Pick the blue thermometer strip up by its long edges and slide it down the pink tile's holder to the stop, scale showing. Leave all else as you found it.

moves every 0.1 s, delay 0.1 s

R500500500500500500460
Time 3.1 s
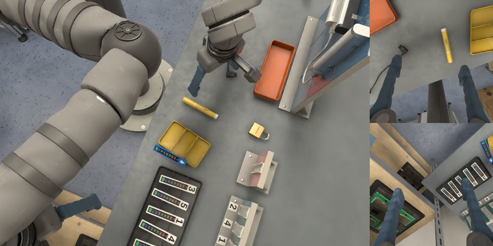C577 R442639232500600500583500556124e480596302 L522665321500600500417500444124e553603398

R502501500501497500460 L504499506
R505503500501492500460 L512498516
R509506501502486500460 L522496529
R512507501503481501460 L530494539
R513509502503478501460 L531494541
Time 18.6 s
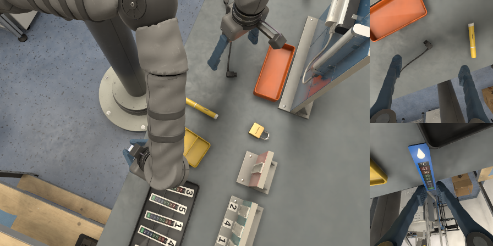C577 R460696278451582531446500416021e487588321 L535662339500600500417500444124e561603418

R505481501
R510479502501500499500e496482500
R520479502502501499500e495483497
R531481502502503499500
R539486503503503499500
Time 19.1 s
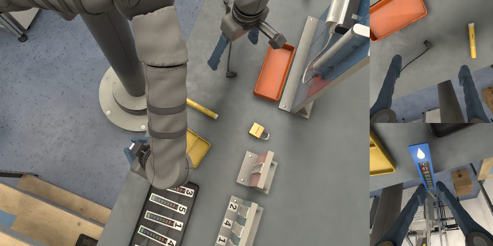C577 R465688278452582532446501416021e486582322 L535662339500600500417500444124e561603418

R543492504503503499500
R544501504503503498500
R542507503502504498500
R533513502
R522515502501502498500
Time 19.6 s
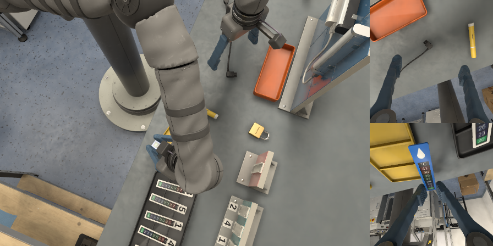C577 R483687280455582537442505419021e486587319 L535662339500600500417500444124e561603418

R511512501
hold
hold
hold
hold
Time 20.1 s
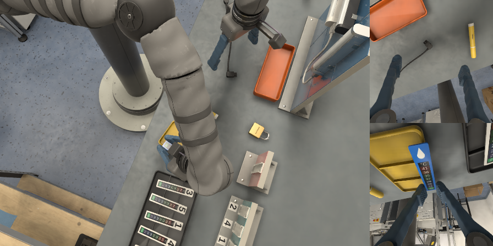C577 R487690280457582538441506419021e486589317 L535662339500600500417500444124e561603418

R500503500
R500506500
R500508500
R500506500
hold
hold
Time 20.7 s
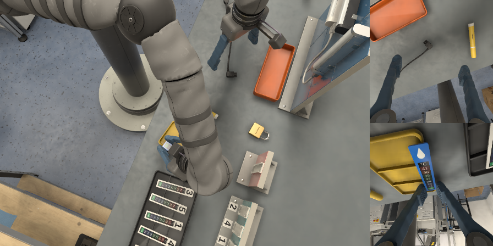C577 R487693280457582538441506420021e486591317 L535662339500600500417500444124e561603418

R500501500
hold
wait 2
R500500500500500500510
hold
hold
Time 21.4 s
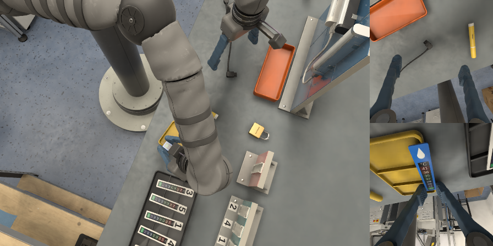C577 R487693280457582538441506419029e486591317 L535662339500600500417500444124e561603418

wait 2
R500499500
R500496500
R500492500
R504488497499500500500
R512485491496501499500
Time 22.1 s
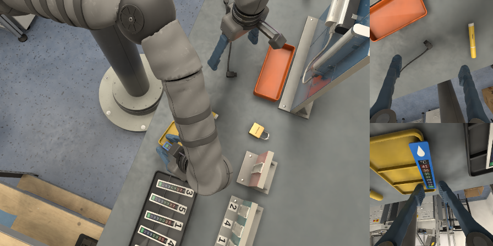C577 R487691280457582538441506419031e486590317 L535662339500600500417500444124e561603418

R523487483494501498500
R535492474493500498500
R538498471494500498500
R535502474e496531480
R524503482497500499500e497527486
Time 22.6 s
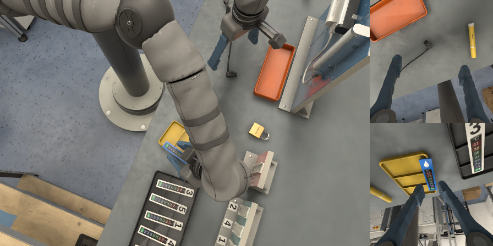C577 R499687271459586531441501419031e485595312 L535662339500600500417500444124e561603418

R513503491e499517493
Re500506498
hold
hold
hold
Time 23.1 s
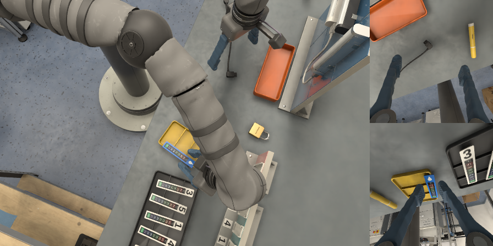C577 R504688268459587529441500419031e485599311 L535662339500600500417500444124e561603418

R501505500499500500500
R501510500499500501500
R501513500
R500512500
R500509500
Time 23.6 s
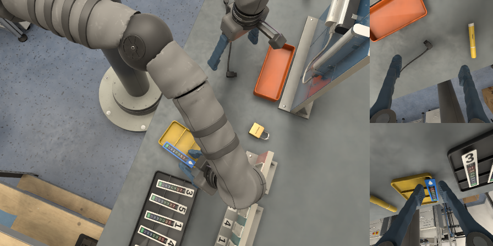C577 R504692267459586529441498419031e485602310 L535662339500600500417500444124e561603418

R500506500
hold
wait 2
R500500500499500500469
hold
hold
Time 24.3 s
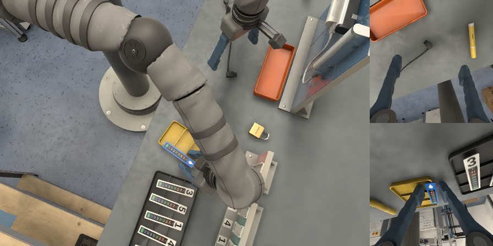C577 R504693267459587528441498419031e485603310 L535662339500600500417500444124e561603418

hold
hold
hold
hold
hold
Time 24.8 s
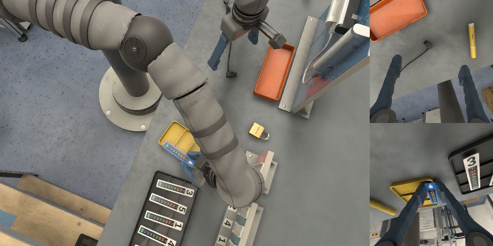C577 R504693267459587528441498419021e485603311 L535662339500600500417500444124e561603418

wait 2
R500495500
R500489500501500500500
R501481499504500497500
R502478498508500494500
R502479497511500492500e493492486
R503482496511500492500e493498485
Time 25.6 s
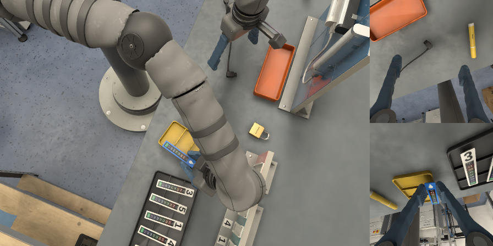C577 R504687267462587533441504419021e484598308 L535662339500600500417500444124e561603418

R502489498508500494500
hold
hold
hold
hold
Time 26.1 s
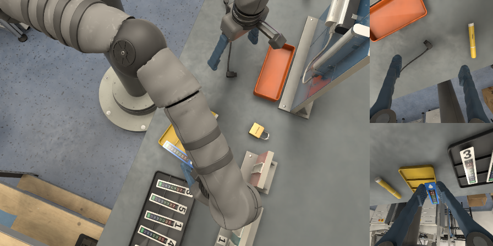C577 R505683266468586540442515420021e482598306 L535662339500600500417500444124e561603418

hold
Re502508504
Re505515508
R500500500e506522511
Re506525512
Re505525510
Re504527510
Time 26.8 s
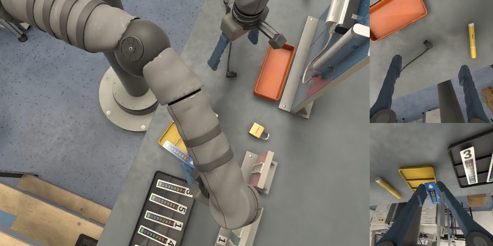C577 R505683266468586540441515420021e484606310 L535662339500600500417500444124e561603418

Re502524507
Re500523505
Re499522503
Re498522502
Re497522501
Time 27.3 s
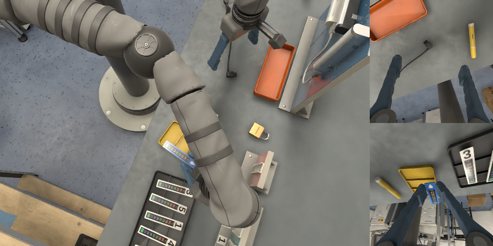C577 R505683266468586540442515420021e485614312 L535662339500600500417500444124e561603418

Re497520501
hold
hold
hold
hold
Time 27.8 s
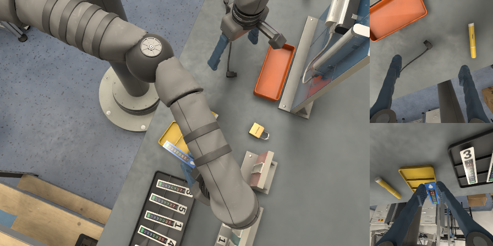C577 R505683266468586540442515420021e484620312 L535662339500600500417500444124e561603418

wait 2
Re499506499
hold
R502497497498503499500
R505493494497507498500
R510487490493512496500e502495503
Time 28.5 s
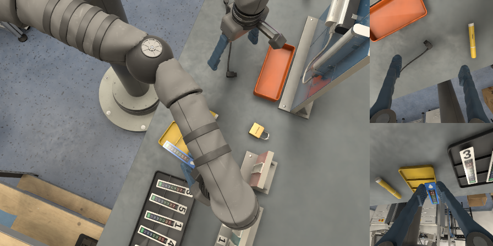C577 R505683266469586540440515421021e484621312 L535662339500600500417500444124e561603418

R514484486490516495500e503495505
R518483484487518494500e504499509
R520483483485518493500e503506511
R522484484484516492500
R523483484482514492500
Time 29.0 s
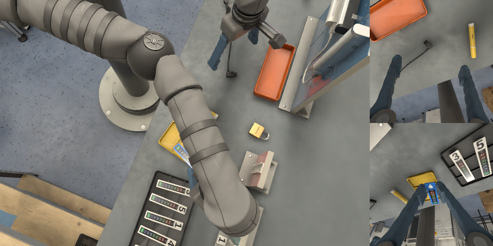C577 R512676260485594530424508436021e485621316 L535662339500600500417500444124e561603418

R524483486481512491500
R525482487480510491500e499526516
R525480490480508490500e494534512
R525480492480505489500e490538508
R526480495480502488500e488539505
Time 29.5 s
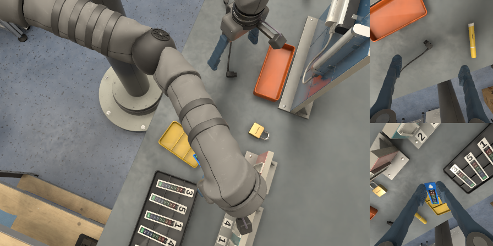C577 R522668254501600502415502447021e484633322 L535662339500600500417500444124e561603418

R526479497480500488500e488535506
R525478498480497488500e485534502
R525477500480495487500e482535496
R523478502481492487500e478535490
R523478505483490487500e477532488
